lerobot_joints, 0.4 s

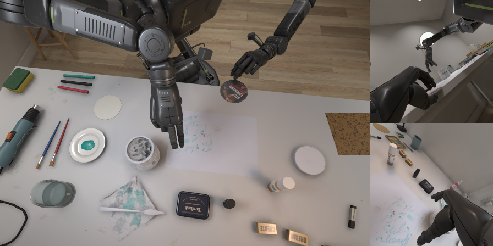R joints 13 127 20 126 -92 69 -97, 490 -342 884, 2 -1 -100, 86 -51 2, 96, tips 15 -12 123, 24 106 124, 6 106 125, -10 40 66, -21 39 59. L joints 91 54 -100 123 -143 -24 -152, 412 -17 763, 8 -85 -51, -5 51 -86, 15, tips 15 -32 124, 24 -62 125, 6 -62 125, -10 -40 66, -22 -39 59. Torso joints 82. Camera 689 -434 1381, -35 21 -91, 59 80 -4
{"right_j1.pos": 13.3, "right_j2.pos": 126.9, "right_j3.pos": 20.3, "right_j4.pos": 125.6, "right_j5.pos": -92.4, "right_j6.pos": 68.6, "right_j7.pos": -97.3, "right_grip.pos": 100, "right_thumb_x.pos": 15.3, "right_thumb_y.pos": -12.4, "right_thumb_z.pos": 123.0, "right_index_x.pos": 23.5, "right_index_y.pos": 105.7, "right_index_z.pos": 124.3, "right_middle_x.pos": 6.3, "right_middle_y.pos": 106.2, "right_middle_z.pos": 125.4, "right_ring_x.pos": -10.0, "right_ring_y.pos": 40.1, "right_ring_z.pos": 65.8, "right_little_x.pos": -21.4, "right_little_y.pos": 38.8, "right_little_z.pos": 59.2, "left_j1.pos": 91.1, "left_j2.pos": 54.2, "left_j3.pos": -100.5, "left_j4.pos": 123.1, "left_j5.pos": -142.6, "left_j6.pos": -23.7, "left_j7.pos": -152.4, "left_grip.pos": 16, "left_thumb_x.pos": 15.1, "left_thumb_y.pos": -32.1, "left_thumb_z.pos": 123.8, "left_index_x.pos": 23.5, "left_index_y.pos": -61.7, "left_index_z.pos": 124.9, "left_middle_x.pos": 6.3, "left_middle_y.pos": -62.4, "left_middle_z.pos": 124.7, "left_ring_x.pos": -9.5, "left_ring_y.pos": -40.0, "left_ring_z.pos": 65.8, "left_little_x.pos": -21.5, "left_little_y.pos": -38.9, "left_little_z.pos": 59.2, "t1.pos": 81.7}

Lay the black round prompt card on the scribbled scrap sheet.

{"right_j1.pos": 13.3, "right_j2.pos": 126.9, "right_j3.pos": 20.3, "right_j4.pos": 125.6, "right_j5.pos": -92.4, "right_j6.pos": 68.5, "right_j7.pos": -97.3, "right_grip.pos": 100, "right_thumb_x.pos": 15.5, "right_thumb_y.pos": -12.4, "right_thumb_z.pos": 123.0, "right_index_x.pos": 22.8, "right_index_y.pos": 104.8, "right_index_z.pos": 124.5, "right_middle_x.pos": 6.5, "right_middle_y.pos": 105.8, "right_middle_z.pos": 125.2, "right_ring_x.pos": -10.1, "right_ring_y.pos": 40.1, "right_ring_z.pos": 65.4, "right_little_x.pos": -21.2, "right_little_y.pos": 39.6, "right_little_z.pos": 59.1, "left_j1.pos": 89.9, "left_j2.pos": 53.0, "left_j3.pos": -99.8, "left_j4.pos": 121.7, "left_j5.pos": -142.3, "left_j6.pos": -24.6, "left_j7.pos": -153.2, "left_grip.pos": 19, "left_thumb_x.pos": 15.1, "left_thumb_y.pos": -30.0, "left_thumb_z.pos": 124.1, "left_index_x.pos": 23.6, "left_index_y.pos": -63.5, "left_index_z.pos": 125.3, "left_middle_x.pos": 6.3, "left_middle_y.pos": -63.9, "left_middle_z.pos": 124.9, "left_ring_x.pos": -9.5, "left_ring_y.pos": -40.0, "left_ring_z.pos": 65.9, "left_little_x.pos": -21.2, "left_little_y.pos": -38.9, "left_little_z.pos": 59.5, "t1.pos": 81.7}
